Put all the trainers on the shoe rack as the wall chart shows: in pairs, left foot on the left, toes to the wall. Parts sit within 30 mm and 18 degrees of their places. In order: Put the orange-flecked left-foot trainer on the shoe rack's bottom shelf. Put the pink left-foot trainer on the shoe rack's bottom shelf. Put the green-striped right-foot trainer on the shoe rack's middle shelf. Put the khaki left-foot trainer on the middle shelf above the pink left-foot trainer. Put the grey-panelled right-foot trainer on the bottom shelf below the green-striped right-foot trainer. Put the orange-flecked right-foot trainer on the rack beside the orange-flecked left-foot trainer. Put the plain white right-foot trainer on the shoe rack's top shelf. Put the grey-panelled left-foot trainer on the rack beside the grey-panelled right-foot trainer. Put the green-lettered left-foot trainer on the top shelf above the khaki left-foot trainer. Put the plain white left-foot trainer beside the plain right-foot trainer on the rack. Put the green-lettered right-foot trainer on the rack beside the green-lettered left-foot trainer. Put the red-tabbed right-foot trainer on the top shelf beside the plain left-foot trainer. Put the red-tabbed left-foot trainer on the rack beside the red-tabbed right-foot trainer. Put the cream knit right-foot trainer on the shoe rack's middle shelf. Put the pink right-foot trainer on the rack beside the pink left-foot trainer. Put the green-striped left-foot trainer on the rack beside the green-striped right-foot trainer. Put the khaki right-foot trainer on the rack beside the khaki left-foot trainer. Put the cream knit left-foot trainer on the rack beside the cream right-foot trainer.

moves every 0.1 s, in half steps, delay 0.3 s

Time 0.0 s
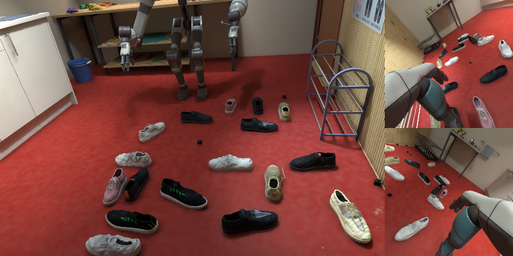C530 R373642734500600500488500401119t521486652i530630654m506630655e361626866 L568647791499600500513500599119t521513652i530370654m506370654e609557920

hold
E505491
E519467
E538433
E556400
E569376
E573368
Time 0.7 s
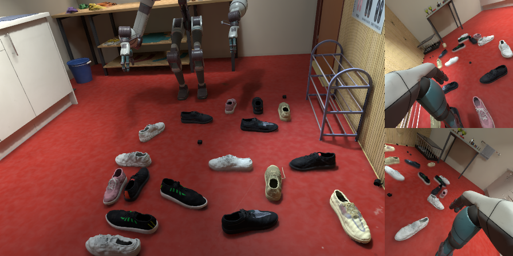C530 R373642734500600500488500401119t521486652i530630654m506630655e361626866 L568647791499600500513500599119t521513652i530370654m506370654e609557920

E569377
E555402
E535438
hold
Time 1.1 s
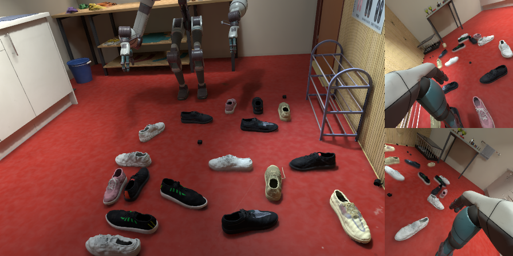C530 R373642734500600500488500401119t521486652i530630654m506630655e361626866 L568647791499600500513500599119t521513652i530370654m506370654e609557920

hold
hold
hold
hold
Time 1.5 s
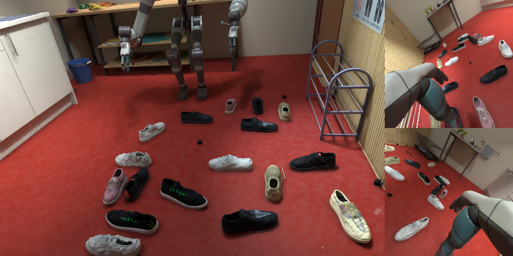C530 R373642734500600500488500401119t521486652i530630654m506630655e361626866 L568647791499600500513500599119t521513652i530370654m506370654e609557920

hold
E499500
E485505
E458516
E424529
E392542
E371550
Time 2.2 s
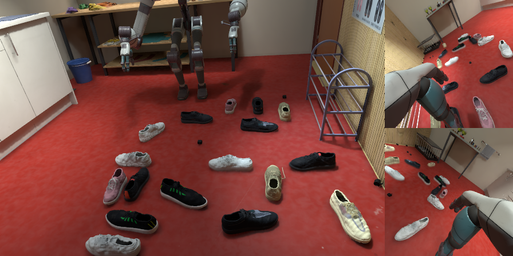C530 R373642734500600500488500401119t521486652i530630654m506630655e361626866 L568647791499600500513500599119t521513652i530370654m506370654e609557920

E365552
E375548
E399539
E435525
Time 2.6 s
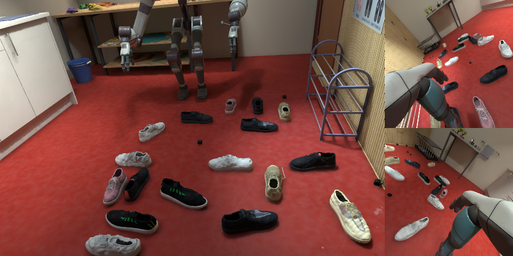C530 R373642734500600500488500401119t521486652i530630654m506630655e361626866 L568647791499600500513500599119t521513652i530370654m506370654e609557920

hold
hold
hold
hold
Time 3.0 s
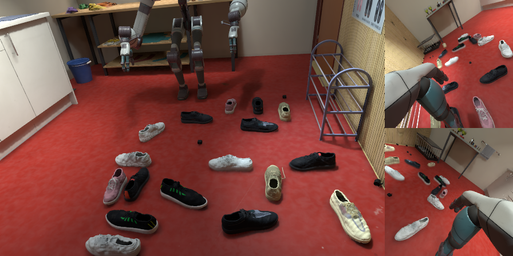C530 R373642734500600500488500401119t521486652i530630654m506630655e361626866 L568647791499600500513500599119t521513652i530370654m506370654e609557920

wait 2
E499501
E491514
E476540
E460566
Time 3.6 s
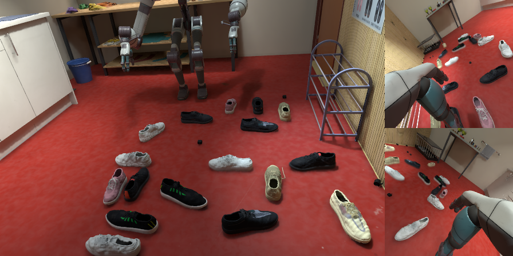C530 R373642734500600500488500401119t521486652i530630654m506630655e361626866 L568647791499600500513500599119t521513652i530370654m506370654e609557920

E454577
E461564
hold
hold
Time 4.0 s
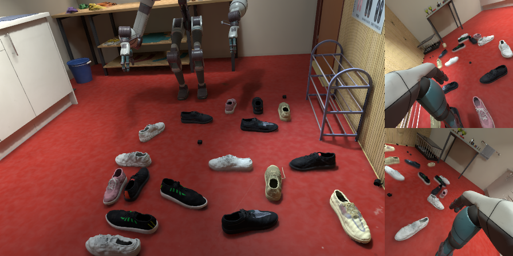C530 R373642734500600500488500401119t521486652i530630654m506630655e361626866 L568647791499600500513500599119t521513652i530370654m506370654e609557920

hold
hold
hold
hold
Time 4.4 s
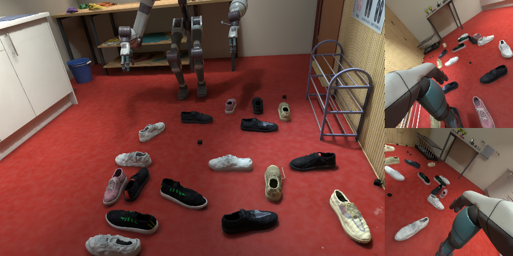C530 R373642734500600500488500401119t521486652i530630654m506630655e361626866 L568647791499600500513500599119t521513652i530370654m506370654e609557920

hold
B499498498
B495492493
B489483485
B485475479
B483472475
B483473476
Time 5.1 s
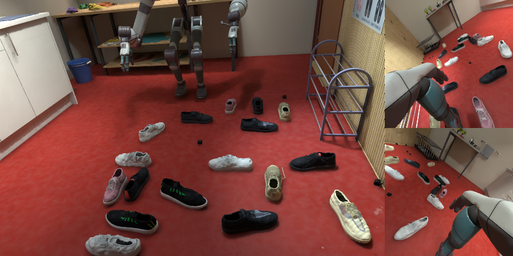C530 R369642737499600500487500401119t521486652i530630654m506630655e358626871 L566647791499600500514500599119t521513652i530370654m506370654e607557919

B486478480
B491485487
hold
hold
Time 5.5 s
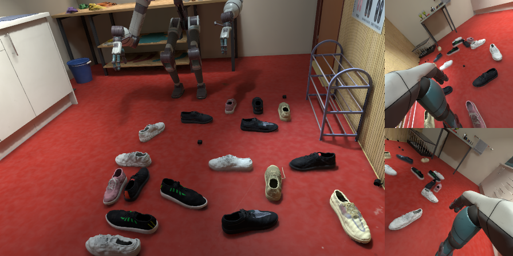C530 R351642751500600500481500402119t521486652i530630654m506630655e350626884 L551646793500600500520500598119t521513652i530370654m506370654e601557919

hold
hold
hold
hold
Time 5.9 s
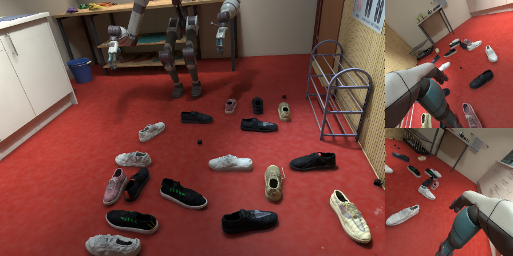C530 R345642757500600500479500402119t521486652i530630654m506630655e347626890 L545646795500600500522500597119t521513652i530370654m506370654e598558919

hold
hold
R500498500
Re497506497 Le500500500
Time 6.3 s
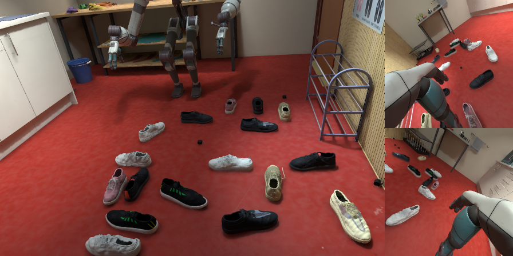C530 R345642757500600500479500402119t521486652i530630654m506630655e347626889 L546647794499600500522500597119t521513652i530370654m506370654e598557919

R500500500
R500502500e497510497 Le502500500
L502500500
hold
L500500500
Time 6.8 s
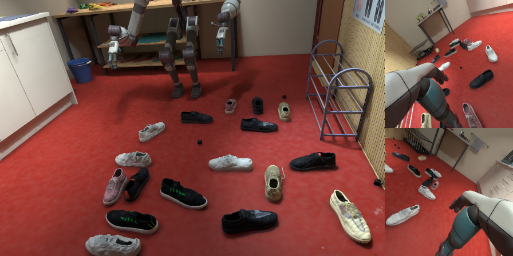C530 R345642757500600500479500402119t521486652i530630654m506630655e347627889 L545647794499600500522500597119t521513652i530370654m506370654e598558919

hold
hold
hold
L502502500
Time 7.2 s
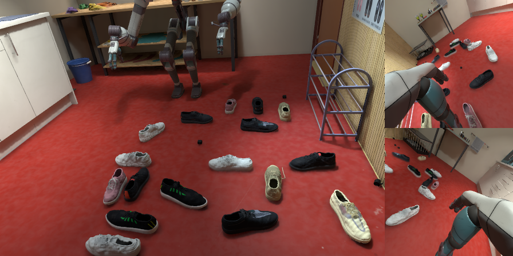C530 R345642757500600500479500402119t521486652i530630654m506630655e346628889 L546647794499600500522500597119t521513652i530370654m506370654e599557918

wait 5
Re498506498 L500502500e502500498
Le502500500
hold
hold
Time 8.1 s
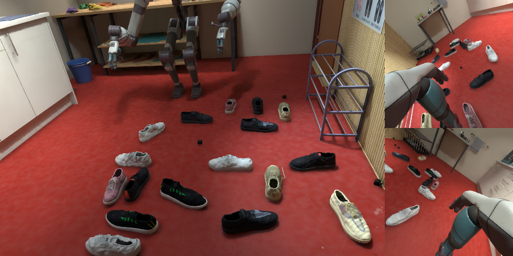C530 R345642757500600500479500402119t521486652i530630654m506630655e346628889 L546647794499600500522500597119t521513652i530370654m506370654e599557918

hold
hold
L502500498
hold
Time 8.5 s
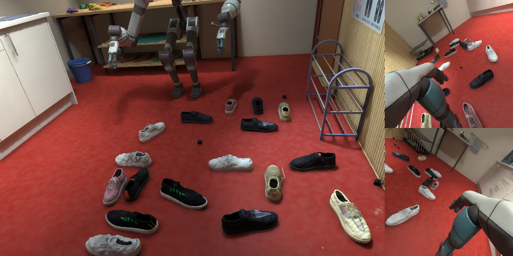C530 R345642757500600500479500402119t521486652i530630654m506630655e346629889 L546647794499600500522500597119t521513652i530370654m506370654e599557918

L502502500500500502500
hold
hold
hold
hold
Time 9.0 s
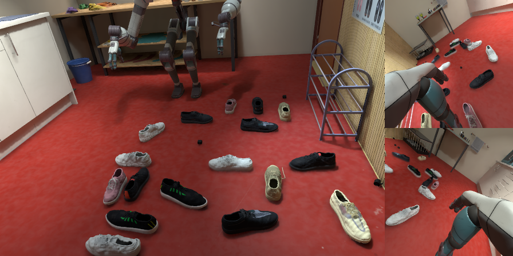C530 R345642757500600500479500402119t521486652i530630654m506630655e346629889 L546647794499600500522500597119t521513652i530370654m506370654e599557918

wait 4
Re498506498 Le500502500
L502502500
hold
hold
hold
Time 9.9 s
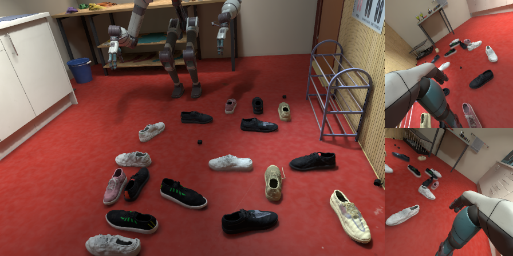C530 R345642757500600500479500402119t521486652i530630654m506630655e346629888 L546648794499600500522500597119t521513652i530370654m506370654e599557918

hold
L500502498500502500500
hold
L502502500
hold
